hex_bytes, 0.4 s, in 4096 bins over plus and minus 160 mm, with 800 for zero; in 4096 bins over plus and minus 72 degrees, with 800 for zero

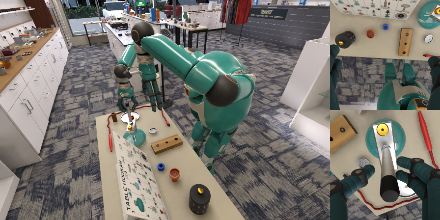R -238 533 770, -1 100 0, -100 -1 9, 31, tips 0 -24 146, 12 25 146, -12 23 147. L -73 325 544, 0 100 0, -40 0 92, 126, tips 0 75 145, 12 -74 147, -12 -74 147. Base. Camera 818, -2 58 81, 100 4 0

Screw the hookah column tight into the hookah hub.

7E58067FB80280327AC26800800800800800800800800800800800800800800800000800800800800800800800800800800800800
